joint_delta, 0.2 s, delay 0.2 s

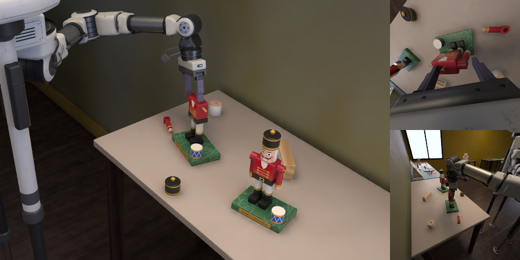R joints -43 83 81 107 84 88 129, 703 -144 183, -6 -27 -96, 22 93 -28, 78. Torso joints 669. Base. Camera -306 -1286 1080, 55 62 -56, 77 -64 6

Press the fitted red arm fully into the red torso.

R482467497498491476529493 B500500500
